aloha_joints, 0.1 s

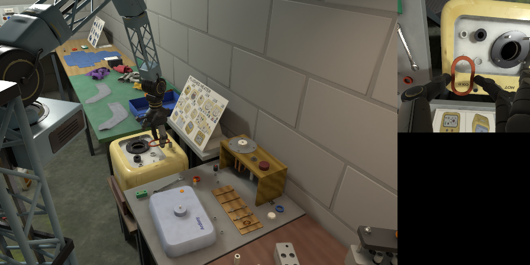R joints 8 62 -6 105 11 13 -65, 655 -189 119, 0 -1 -100, 73 69 0, 51, tips 0 -41 176, 30 121 160, 0 33 178, -30 117 163. Torso joints 819. Camera -456 -643 878, 83 19 -52, 23 -97 0
[0.145, 1.086, -0.100, 1.824, 0.189, 0.228, -1.133, 0.33, 0.000, -0.041, 0.176, 0.030, 0.121, 0.160, 0.000, 0.033, 0.178, -0.030, 0.117, 0.163, 0.819]

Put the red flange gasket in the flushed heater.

[0.036, 1.102, -0.114, 1.773, 0.212, 0.268, -1.045, 0.32, 0.000, -0.040, 0.175, 0.030, 0.121, 0.160, 0.000, 0.032, 0.178, -0.030, 0.122, 0.160, 0.819]
